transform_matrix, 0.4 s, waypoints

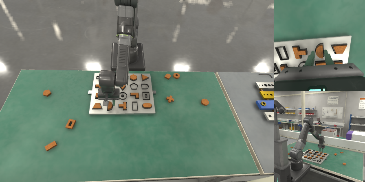R 508 -116 50, 0 0 -100, -1 -100 0, 31. Base. Camera 1004 -47 853, -59 9 -80, 6 100 7
matrix: 1.000 -0.007 -0.005 0.508 -0.007 -1.000 -0.001 -0.116 -0.005 0.002 -1.000 0.050; gripper: 0.031
base: 0.000 0.000 0.000

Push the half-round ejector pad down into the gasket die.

matrix: 1.000 -0.007 -0.005 0.509 -0.007 -1.000 -0.001 -0.118 -0.005 0.001 -1.000 0.056
